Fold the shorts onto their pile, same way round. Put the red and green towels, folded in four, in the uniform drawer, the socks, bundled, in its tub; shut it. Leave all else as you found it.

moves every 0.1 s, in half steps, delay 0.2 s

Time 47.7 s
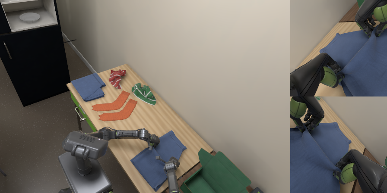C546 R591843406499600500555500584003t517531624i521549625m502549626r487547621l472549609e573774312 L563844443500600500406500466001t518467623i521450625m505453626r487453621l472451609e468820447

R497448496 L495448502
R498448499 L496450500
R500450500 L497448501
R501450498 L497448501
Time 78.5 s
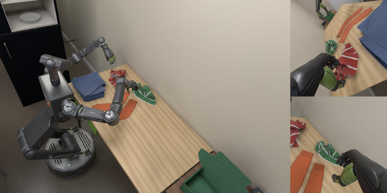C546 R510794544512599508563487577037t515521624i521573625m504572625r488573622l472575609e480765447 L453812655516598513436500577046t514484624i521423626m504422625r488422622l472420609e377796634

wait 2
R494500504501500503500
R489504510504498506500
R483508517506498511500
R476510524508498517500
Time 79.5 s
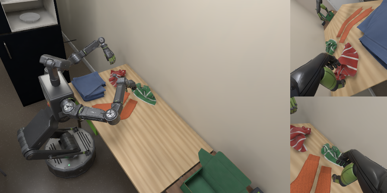C546 R504797550498599513563491577037t515521624i521573625m504572625r488573622l472575609e481766450 L453812655516598513436500577046t514484624i521423626m504422625r488422622l472420609e377796634

R444510553517500543500e509506528
R440508558517504548500e509508533
R435504562519506553500e510512536
R434500564519508558500e510514536
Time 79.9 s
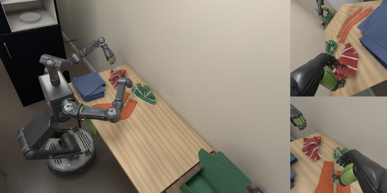C546 R492800561471592524564500577037t515521624i521573625m504572625r488573622l472575609e483767455 L453812655516598513436500577046t514484624i521423626m504422625r488422622l472420609e377796634

R438492566519510562500e509514542
R444488568519514568500e508518544
R449482571516518574500e507520545
R460480572514522577500e507522547 L499496497
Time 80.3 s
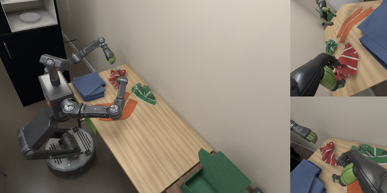C546 R477799576437567538564518574037t515521624i521573625m504572625r488573622l472575609e485769463 L453812655516598513436500577046t514484624i521423626m504422625r488422622l472420609e377796634

R470482572513528581500e505526546
R484484572509532584500e503528550
R497490572506534587500e501532549
R511500571502536589500e499532555
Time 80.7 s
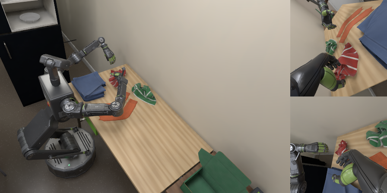C546 R467793594419518555556548567037t515521624i521573625m504572625r488573622l472575609e486774474 L453812655516598513436500577046t514484624i521423626m504422625r488422622l472420609e377796634

R526512567499540592500e497536549
R541498554497546596500e496526542
R556452531504550599500e497506521
R569404499513552603500e500484496
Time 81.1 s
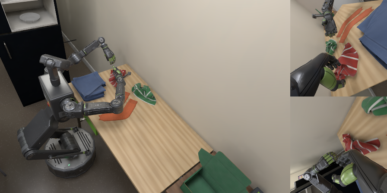C546 R470791611443468575529578556037t515521624i521573625m504572625r488573622l472575609e486780485 L453812655516598513436500577046t514484624i521423626m504422625r488422622l472420609e377796634

R574380470517552605500e501468478
R569390451516548607500
R559420440514546611500
R556456433512548607500
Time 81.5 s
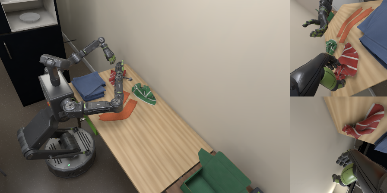C546 R488773613512443581485580558037t515521624i521573625m504572625r488573622l472575609e486778484 L453812655516598513436500577046t514484624i521423626m504422625r488422622l472420609e377796634

R555498431506550596500e499480479
R555526426502554585500e498480481
R546540420498556579500e499486484
R530554421495556577500e498490495
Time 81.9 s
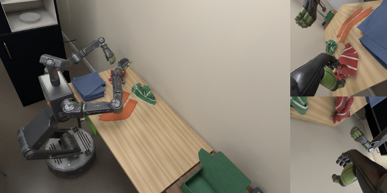C546 R503765599575475562456550574037t515521624i521573625m504572625r488573622l472575609e486772478 L453812655516598513436500577046t514484624i521423626m504422625r488422622l472420609e377796634

R517568444489548575500e498492510
R506578483484532567500e497498530
R495576511483516560500e497502545
R484568519483508554500e495502548
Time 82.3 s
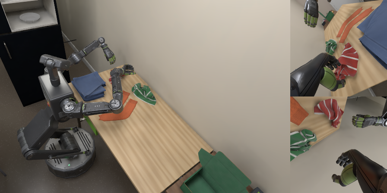C546 R512779582592529526465530589037t515521624i521573625m504572625r488573622l472575609e485769476 L453812655516598513436500577046t514484624i521423626m504422625r488422622l472420609e377796634

R475556519487506551500e494502546
R467548518490506550500e493504543
R466538517491504547500e492504540
R463530518493502543500e492504540
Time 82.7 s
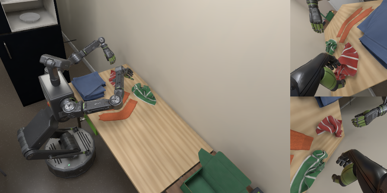C546 R508796586573568512461526588037t515521624i521573625m504572625r488573622l472575609e484769486 L453812655516598513436500577046t514484624i521423626m504422625r488422622l472420609e377796634

R463522518496502542500e492504536
R464516516497502539500e493504534
R466510515497502534500e492504532
R467504513499502530500e493504525
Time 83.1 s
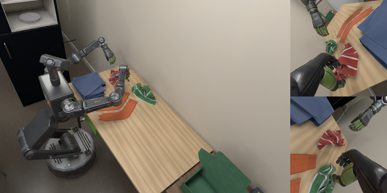C546 R499805590546589506456517588037t515521624i521573625m504572625r488573622l472575609e482770494 L453812655516598513436500577046t514484624i521423626m504422625r488422622l472420609e377796634

R470502512500502529500e493508523
R475500510500502524500e493506523
R480498510500500520500e491502518
R483496508501500516500e494500517
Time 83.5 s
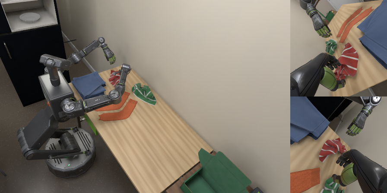C546 R491807593523597504454507588037t515521624i521573625m504572625r488573622l472575609e481771499 L453812655516598513436500577046t514484624i521423626m504422625r488422622l472420609e377796634

R487496505501500512500
R490496502500500509500
R494496499
R496498498501500503500
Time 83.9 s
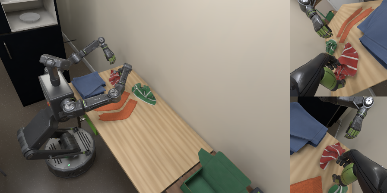C546 R487807596510599504453502588037t515521624i521573625m504572625r488573622l472575609e480771502 L453812655516598513436500577046t514484624i521423626m504422625r488422622l472420609e377796634

hold
hold
hold
hold
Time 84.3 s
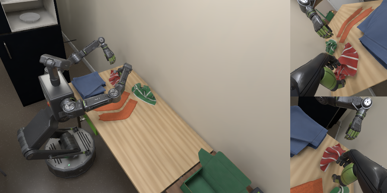C546 R486807596507600504453500588037t515521624i521573625m504572625r488573622l472575609e479771503 L453812655516598513436500577046t514484624i521423626m504422625r488422622l472420609e377796634

hold
R501496494
hold
R501498494
hold
R499498497
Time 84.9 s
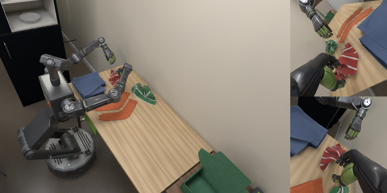C546 R486806596507600504453500588037t515521624i521573625m504572625r488573622l472575609e480771502 L453812655516598513436500577046t514484624i521423626m504422625r488422622l472420609e377796634

Rt500499500i500501500m500502500r500502500l500502500 Lt501499500i500501500m500502500r500501500l500501500
R499506502 L501502498501502498500
R501516507500498500500 L504510497501504498500
R502528514501496503500 L505520498501508498500
R501536521500496504500 L507528499503512499500
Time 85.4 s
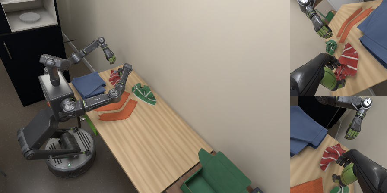C546 R486807596507600504453500588038t515520624i521573625m504574625r488574622l472576609e480772502 L453812655516598513436500577044t515483624i521423626m504424625r488423622l472421609e377796634

R501542521499496506500 L510532498503514499500
R502544519500496504500 L508532497501512498500
R503546517500496504500 L505534498501512498500
R500546513500496504500 L505534498503514499500
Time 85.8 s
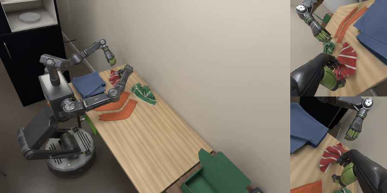C546 R487815601504600504451499587039t515520624i521574625m504574625r488575622l472577609e478777509 L455818655518598513443500582044t515483624i521424626m504424625r488423622l472421609e379798632

R499546511500494504500 L505536498503514499500
R500546509500494504500 L504538497501514498500
R498548508e483522527 L502540496501510498500
R496548505499498502500e484518519 L502540496501506498500
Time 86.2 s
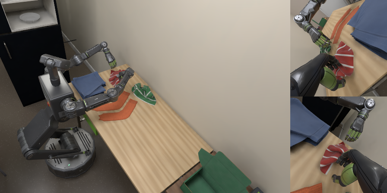C546 R487826605500600503447497585039t515520624i521574625m504574625r488575622l472577609e474784515 L457827656521597512452500588044t515483624i521424626m504424625r488423622l472421609e381799631

R497546501500496500500 L500540496502504501500
R498548499 L500542496502504501500
R496540498 L501532498
R497528496 L499524497
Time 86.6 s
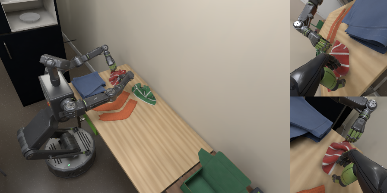C546 R487837607498600503445497584039t515520624i521574625m504574625r488575622l472577609e471789519 L457837655522597511457500590044t515483624i521424626m504424625r488423622l472421609e382803630

R499514497 L500512496
L500502496
R497498496
hold
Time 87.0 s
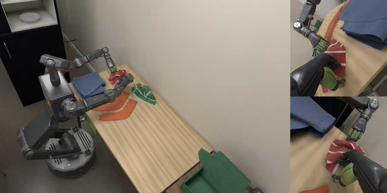C546 R487844607498600503445497583039t515520624i521574625m504574625r488575622l472577609e470793520 L457843655522597511458500591044t515483624i521424626m504424625r488423622l472421609e383805629

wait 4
L498496495
hold
hold
hold
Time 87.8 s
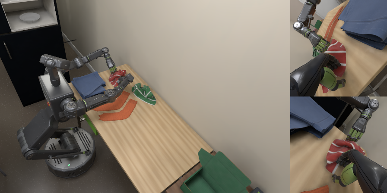C546 R487844607498600503445497583039t515520624i521574625m504574625r488575622l472577609e470793521 L458843655522597511458500591043t515483624i521424626m504424625r488423622l472421609e382805629

R498498495 L499498497t500497500i500504500m500504500r500504500l500505500
R496500494 L499500497t500495500i500506500m500505500r500505500l500506500
R494502493 L498504495m500505500r500505500l500506500
R494502490 L498506495t500496500i500506500m500505500r500505500l500506500
R493502492 L498504495t500496500i500506500m500505500r500505500l500505500
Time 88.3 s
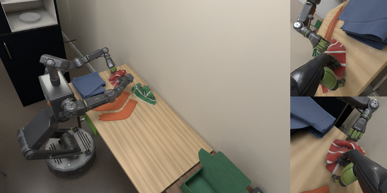C546 R487844607498600503445497583039t515520624i521574625m504574625r488575622l472577609e471793520 L457843655522597511458500591038t515481624i521427626m504427625r488426622l472425609e382805629

L498502495t500496500i500506500m500505500r500505500l500505500
R498500495 Lt500496500i500506500m500505500r500505500l500505500
Lt500496500i500506500m500505500r500505500l501505500
Rt500499500 Lt500496500i500506500m500505500r500505500l501505500
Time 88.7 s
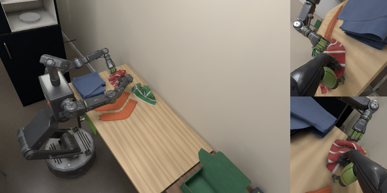C546 R486845606498600503445497583039t515520624i521574625m504574625r488575622l472577609e472793518 L457844655522597511458500591027t515476624i521434626m504433625r488432622l472431609e382807629

Lt499495500i500506500m500505500r500505500l500505500
Lt499495500i500506500m500505500r500505500l500504500
Lt500495500i500506500m500505500r500505500l500504500
Lt500495500i500506500m500505500r500505500l500504500
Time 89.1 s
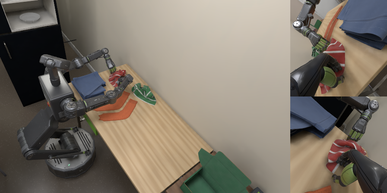C546 R486845606499600503445497583039t515520624i521574625m504574625r488575622l472577609e472793518 L457844655522597511458500591016t515471624i521441626m504439625r488438622l473438609e382807629

Rt500498500 Lt500495500i500507499m500505500r500505500l500504500
Lt500495500i500507499m500505500r500505500l500504500
Lt500495500m500505500r500505500l500504500
Lt500495500i500503499m500506500r500505500l500505500
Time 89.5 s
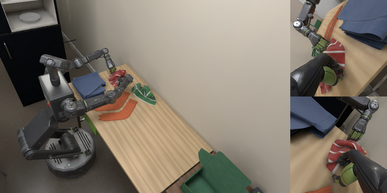C546 R486845606499600503445497583039t515520624i521574625m504574625r488575622l472577609e472793518 L457844655522597511458500591003t515465624i521448626m504445626r488444622l472443609e382807629

Lt500494500m500505500r500505500l500505500
Lt500492500r500504500l500505500
Lt500492499
Rt501498501
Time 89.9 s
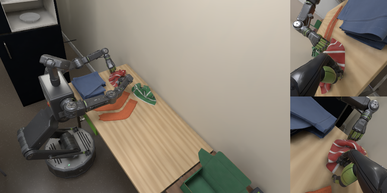C546 R486845606498600503445497583039t515520624i521574625m504574625r488575622l472577609e472793518 L457844655522597511458500591000t515462625i521452625m504452626r488450622l472448609e382807629

Lt502480493i499510496m501505497l501500500
Lt504466485i498517492m501509495
Lt506457476i496522488m501512492
Rt501497500 Lt506459477m501512493
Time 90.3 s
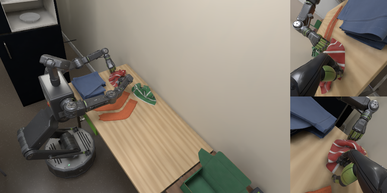C546 R486845606499600503445497583039t515520625i521574625m504574625r488575622l472577609e472793518 L457844655522597511458500591000t514458625i522452625m504452626r488453622l472451609e382807629

Li497523488
Lt507463479
R497500496
R497502496
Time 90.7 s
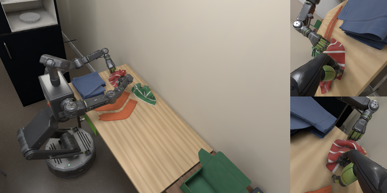C546 R486845606499600503445497583040t515519624i521574625m504574625r488575622l472577609e472793518 L457844655522597511458500591000t513452624i522451625m503452626r488453622l473451609e382807629

hold
R499504497
hold
Rt500499500
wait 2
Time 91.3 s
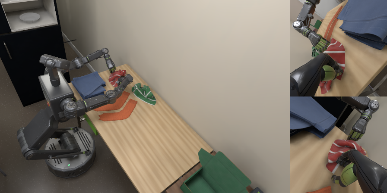C546 R486845606499600503445497583041t515518624i521574625m504574625r488575622l472577609e472793518 L457844655522597511458500591000t513452624i522451625m503452626r488453622l473451609e382807629

Rt500500501
Ri499501500
hold
hold
Rt500501499
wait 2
Rt500503500i501498500m500498500r500497500l500497500
Rt500505500i501495500m500496500r500495500l500494500
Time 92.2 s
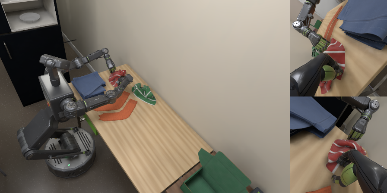C546 R486845606499600503445497583041t515519624i520574625m504574625r488575622l472577609e472793518 L457844655522597511458500591000t513452624i522451625m503452626r488453622l473451609e382807629

Rm500496500r500495500
Ri500495500m500496500r500495500l500494500
Rt500505500i500495500m500496500r500495500l500495500
R497502496502498501500i500495500m500496500r500495500l500495500
Rt500501500i500495500m500496500r500495500l500495500
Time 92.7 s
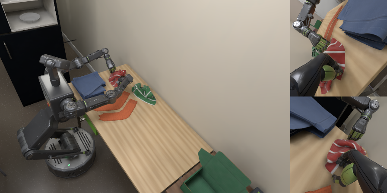C546 R486845606499600503445497583035t515520624i521570625m504570625r488569622l472571609e472793518 L457844655522597511458500591000t513452624i522451625m503452626r488453622l473451609e382807629

Ri500495500m500496500r500495500l500495500
Ri500495500m500496500r500495500l500495500
Ri500494500m500496500r500495500l500495500
Ri500494500m500496500r500495500l501495500
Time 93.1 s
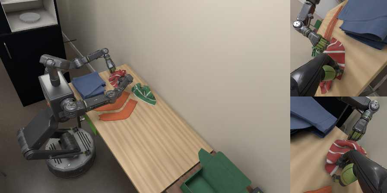C546 R486845606499600503444497583029t515520625i521564626m504565625r488563622l472564609e472793518 L457844655522597511458500591000t513452624i522451625m503452626r488453622l473451609e382807629

Ri500494500m500496500r500495500l501495500
Ri500494500m500495500r500495500l500495500
Ri500494500m500495500r500495500l500495500
Ri500493499m500495500r500495500l500495500
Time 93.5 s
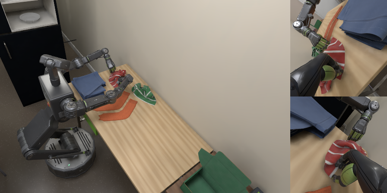C546 R485845606498600503444497583024t515520625i521558626m504560625r488557622l473558609e472793518 L457844655522597511458500591000t513452624i522451625m503452626r488453622l473451609e382807629

Ri500493499m500495500r500494500l500495500
Ri500494498m500495500r500495500l500495500
Rm500495500 Lt502505501i499499500m501498499r500497500l500496500
Rt500499500m500495500 Li500498501m501497500
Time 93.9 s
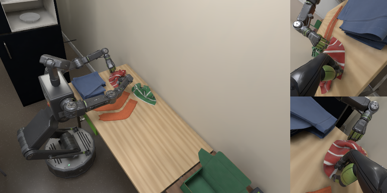C546 R485845606498600503444496583017t515521624i522551625m504554625r488551622l472552609e472793518 L457844655522597511458500591000t513452624i522451625m503452626r488453622l473451609e382807629

Rm500495500 Lt504482492i498514495m501507497r500501500l499500500
R499504497t501515497i499498499m500498498 Lt505466482i497522489m501512494l500503500
Rt502530492i498490496m501495497 Lt506461478i496525487m502514493
R499502497t504543484i498483492m501493495 Lt506464480
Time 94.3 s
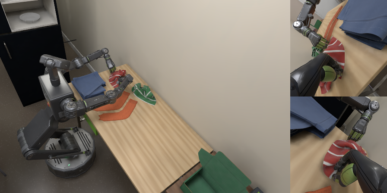C546 R485845606498600503444497583011t515521624i521547624m504548625r488547622l472549609e472793518 L457844655522597511458500591000t514455624i522449626m503450626r488450622l472448609e382807629

Rt504535485i498483491m501492496
R499502497t505533484i498480489m500493497
Rt505532484m500493498 Lt501507501i500498501m500498499r500496500l500496500
Rt505532484 Lm500498500
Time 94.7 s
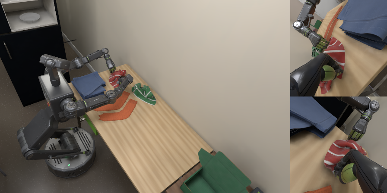C546 R486845606498600503444497583000t514536622i520547624m505543622r488547622l472549609e472794518 L457844655522597511458500591000t513450623i522452625m503451626r488453622l473451609e382807629

Rm499494497 Lt501507500i501498501
R497504496t505533484 Lt500504500
Rm500494496 Lt502487495i499511496m500507498r500504500l500504500
Lt504473488i497518492m501511496l500504500
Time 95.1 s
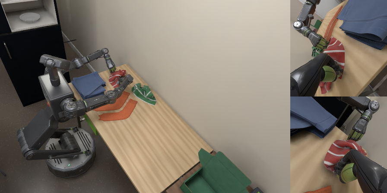C546 R486845606498600503444496583000t515538622i521547624m505542623r488547622l472549609e472794518 L457844655522597511458500591000t513454623i522449626m503450626r488450622l473447609e382807629

Rt505532483 Lt506464480i496523488m502513493
R499502497 Lt506466481i496521489m503512493
Li498521489
Lt501506502i502498501m499502499r500498500l500499500
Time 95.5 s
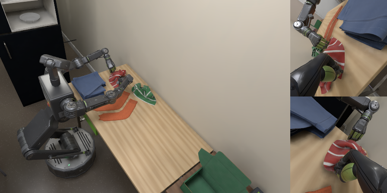C546 R486845606498600503444496583000t514540622i521546624m504542623r488547622l472549609e472794518 L457844655522597511458500591000t512450622i521453625m502451627r488453622l472451609e382807629

Lt500507501i501496501m497500499r500496500l500496500
Lt500508500i501496501
R500502496t506527485 Lt500507500i501497501m499499500
R500504496 Lt501497499i500504499m500506499r500503500l500503500
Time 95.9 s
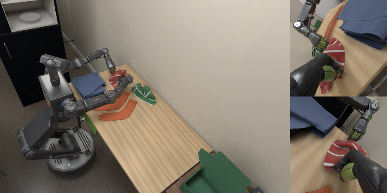C546 R486846606498600503444496583000t513543621i521546624m504545624r488547622l472549609e472794518 L457844655522597511458500591000t513451623i522451625m504449627r488452622l473450609e382807629

Lt503481493i499512495m501510496
Lt506468485i497519491m502514493
Lt506466481i495517491m503514492
Lt505469482i495514492
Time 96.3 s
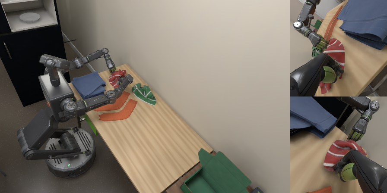C546 R486846606498600503444496583000t513543621i521546624m504545624r488547622l472549609e472794518 L457844655522597511458500591000t512452622i524454624m502450627r488452622l472450609e382807629

Lt500508502i501494502m498500499r500496500l500497500
Lt500509501l500496500
Lt505473484i499516492m502514493r500501500l500501500
Lt506468481i498519490m502516492l500502500
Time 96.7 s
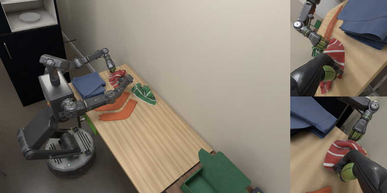C546 R486846606498600503444496583000t513543621i521546624m504545624r488547622l472549609e472794518 L457844655522597511458500591000t512449622i521454624m503448627r488453622l472451609e382807629

Lt506469482r500503500
Lt507469482i499518490
hold
Lt508469482
